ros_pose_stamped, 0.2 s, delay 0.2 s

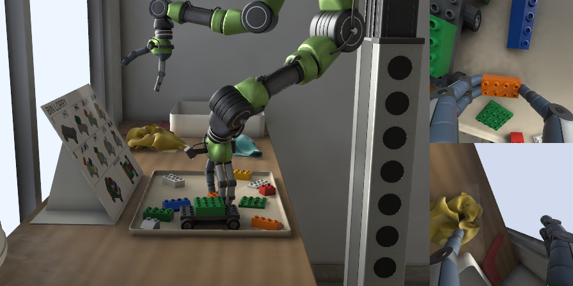R 623 -369 253, 58 -5 -81, 78 -25 57, 126, tips 0 -75 146, 12 74 147, -12 74 147. L 346 307 34, 0 0 -100, 39 -92 0, 57, tips 0 36 144, 12 -38 147, -12 -38 146. Base. Camera 327 1616 453, 2 -98 -22, -100 -2 1
right_pose: {position: {x: 0.6235, y: -0.3685, z: 0.2534}, orientation: {x: 0.757, y: 0.576, z: 0.229, w: 0.205}}
right_gripper: {position: 0.1261}
right_thumb: {thumb_x: 0.0000, thumb_y: -0.0749, thumb_z: 0.1456}
right_index: {index_x: 0.0115, index_y: 0.0737, index_z: 0.1467}
right_middle: {middle_x: -0.0115, middle_y: 0.0737, middle_z: 0.1467}
left_pose: {position: {x: 0.3459, y: 0.3069, z: 0.0341}, orientation: {x: 0.980, y: 0.199, z: 0.000, w: 0.000}}
left_gripper: {position: 0.0569}
left_thumb: {thumb_x: 0.0000, thumb_y: 0.0356, thumb_z: 0.1444}
left_index: {index_x: 0.0115, index_y: -0.0384, index_z: 0.1465}
left_middle: {middle_x: -0.0115, middle_y: -0.0383, middle_z: 0.1465}
base: {forward: 0.0000, left: 0.0000, turn_left: 0.000}

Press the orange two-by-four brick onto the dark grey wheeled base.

right_pose: {position: {x: 0.6233, y: -0.3687, z: 0.2535}, orientation: {x: 0.757, y: 0.576, z: 0.229, w: 0.205}}
right_index: {index_x: 0.0115, index_y: 0.0736, index_z: 0.1468}
right_middle: {middle_x: -0.0115, middle_y: 0.0736, middle_z: 0.1468}
left_pose: {position: {x: 0.3347, y: 0.3433, z: 0.0895}, orientation: {x: 0.989, y: 0.149, z: 0.001, w: -0.002}}
left_gripper: {position: 0.0419}
left_thumb: {thumb_x: 0.0000, thumb_y: 0.0024, thumb_z: 0.1328}
left_index: {index_x: 0.0115, index_y: -0.0085, index_z: 0.1387}
left_middle: {middle_x: -0.0115, middle_y: -0.0084, middle_z: 0.1386}
base: {forward: -0.0001, left: 0.0002, turn_left: 0.000}
